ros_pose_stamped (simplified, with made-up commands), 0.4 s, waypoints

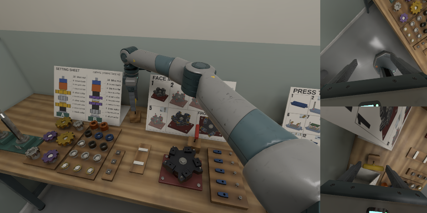R 792 -163 939, -2 3 -100, -93 37 3, 94. L 391 402 1125, 0 0 -100, 41 -91 0, 128. Base. Camera 135 -32 1418, 73 -31 -61, -39 -92 0
right_pose: {position: {x: 0.7923, y: -0.1630, z: 0.9389}, orientation: {x: -0.559, y: 0.829, z: 0.020, w: 0.001}}
right_gripper: {position: 0.0937}
left_pose: {position: {x: 0.3910, y: 0.4023, z: 1.1252}, orientation: {x: -0.978, y: -0.209, z: 0.002, w: 0.000}}
left_gripper: {position: 0.1280}
base: {forward: 0.0000, left: 0.0000, turn_left: 0.000}

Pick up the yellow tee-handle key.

right_pose: {position: {x: 0.7927, y: -0.1625, z: 0.9322}, orientation: {x: -0.559, y: 0.829, z: 0.020, w: 0.000}}
left_pose: {position: {x: 0.3911, y: 0.4024, z: 1.1251}, orientation: {x: -0.978, y: -0.209, z: 0.002, w: 0.000}}
base: {forward: -0.0001, left: 0.0000, turn_left: 0.000}
